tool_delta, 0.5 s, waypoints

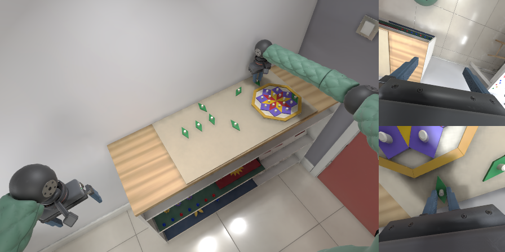R 314 962 984, 0 100 0, -95 0 -33, 23. L -376 666 186, 0 100 0, -83 0 -55, 110. Base. Camera 990, -6 82 57, 100 8 0

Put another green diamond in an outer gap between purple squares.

R500500500500500500477 L500500500 B500500500
